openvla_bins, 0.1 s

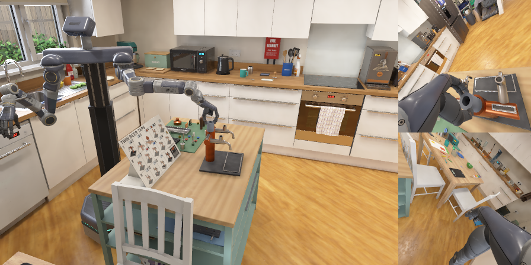R -1030 -8 1515, 0 91 42, 20 41 -89, 96, tips 15 -12 123, 21 106 124, 4 106 125, -13 107 122, -28 104 102. L 66 -63 1587, 1 91 41, -94 15 -31, 34, tips 15 -21 124, 23 -70 125, 6 -70 125, -10 -43 56, -22 -42 51. Base. Camera 877, 0 -91 -42

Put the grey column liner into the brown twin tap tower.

128 128 128 128 128 128 255 128 128 128 128 128 128 128 128 128 128 128 128 128 128 128 129 133 131 128 128 128 51 128 128 128 128 128 128 128 128 128 128 128 128 128 128 128 128 128 128
